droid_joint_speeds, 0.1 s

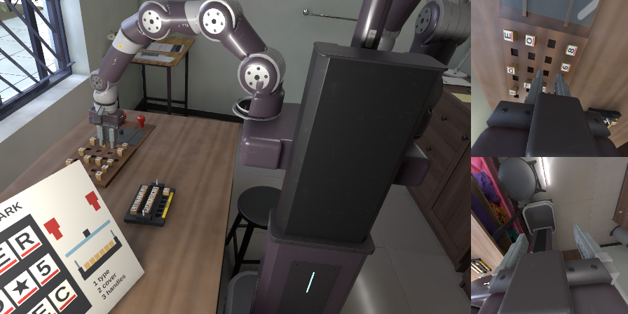R joints -5 -5 22 129 0 34 4, 306 -167 279, 0 0 -100, 0 -100 0, 94. L joints 77 48 39 57 0 33 -81, 165 662 71, 1 7 -100, -6 -100 -7, 26. Torso joints 786. Base. Camera -739 223 661, 84 1 -54, 8 -99 10

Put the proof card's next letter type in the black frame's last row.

[0.01, 0.00, 0.00, 0.00, 0.00, 0.00, -0.01, 0.00, -0.16, 0.81, -0.64, -0.80, -0.03, 0.54, 0.12, 0.72, 0.000, 0.000, 0.000, 0.00]
